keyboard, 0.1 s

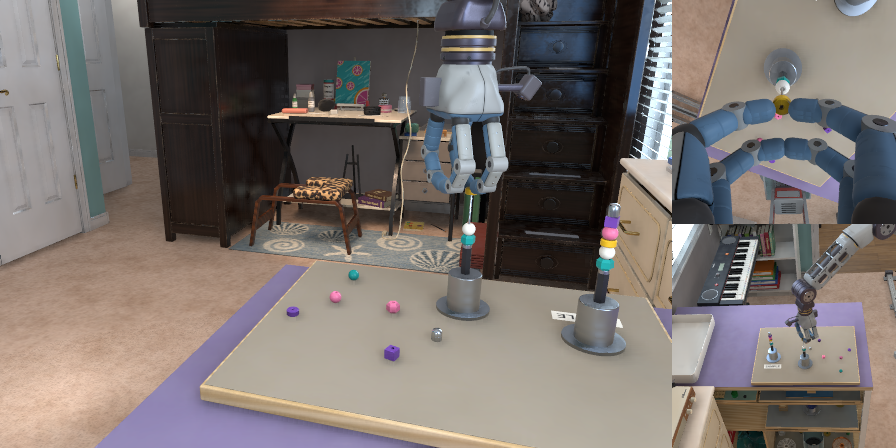R 147 159 627, 0 100 0, 23 0 -97, 9, tips 18 -14 132, 18 12 131, -18 6 129, -18 -6 129. Base. Camera 334, 0 30 95, 100 0 0

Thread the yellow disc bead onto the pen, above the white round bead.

> a1 f3 x9
